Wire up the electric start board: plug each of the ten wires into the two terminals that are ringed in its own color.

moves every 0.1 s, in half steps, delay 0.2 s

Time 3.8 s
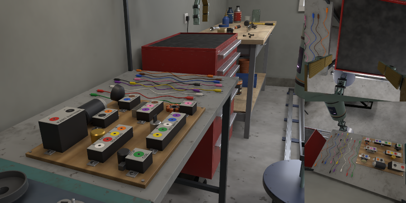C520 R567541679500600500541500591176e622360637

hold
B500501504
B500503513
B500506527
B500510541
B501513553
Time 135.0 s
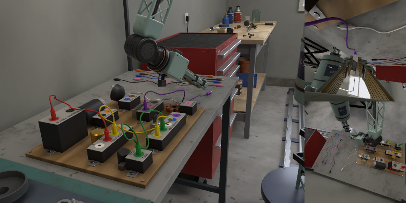C520 R544588531566554552438500578021e542438506

R521528512500484500500
R511520509
R506514505
R504508504
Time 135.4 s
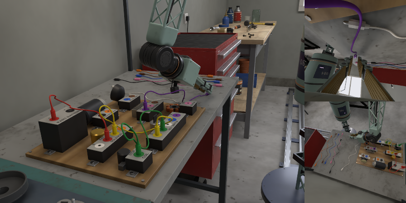C520 R550594534558554561427500569021e544439499

hold
hold
R500500500500500500478
hold
hold
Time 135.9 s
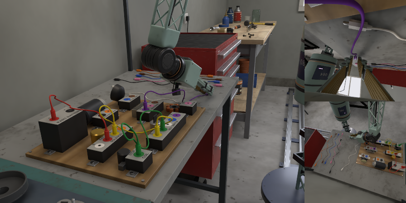C520 R550595534558554561427500569021e544440499

hold
hold
hold
hold
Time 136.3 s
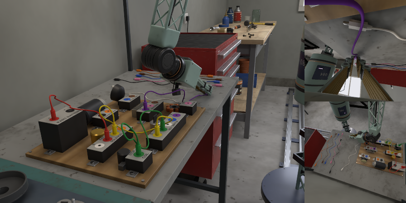C520 R550595534558554561427500569011e544440499

hold
R500490500
R498476496502500502500
R492456481506500515500
R486444462515500528500
R480446444520500538500
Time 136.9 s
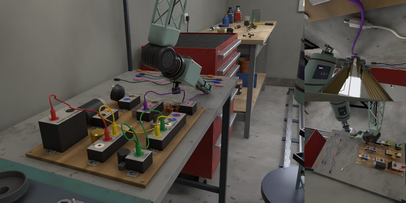C520 R550593534558554561427499569011e544438499

R479456435521500545500
R477464433519502546500
R477468433515502548500
R477472435511502549500
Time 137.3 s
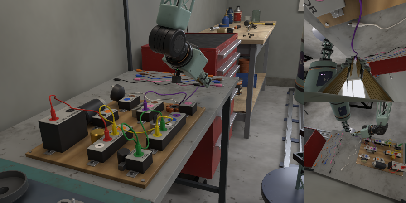C520 R546582524543559568431473567011e555425489

R480476438507504551500
R480476440503504551500
R480478442501504550500
R478478439497506552500
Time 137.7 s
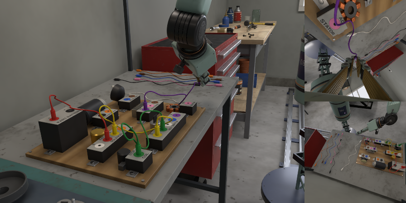C520 R542576510522565573448445565011e567416477

R480480442493506552500
R480480442489506549500
R480480444487508549500
R478480441483508548500
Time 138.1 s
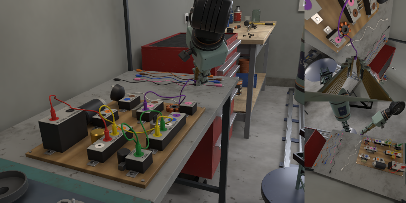C520 R537572498500570572475431568011e578407470

R478482443479508546500
R478482441473510543500
R476484441470510541500
R472484439468512539500
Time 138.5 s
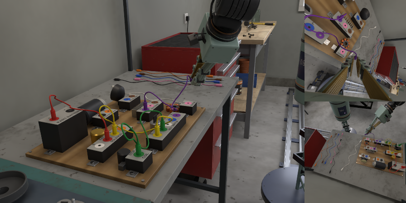C520 R533568486480574564503435576011e588399466

R471488437464512536500
R467490432460512532500
R465496430459512528500
R463516432457514524500
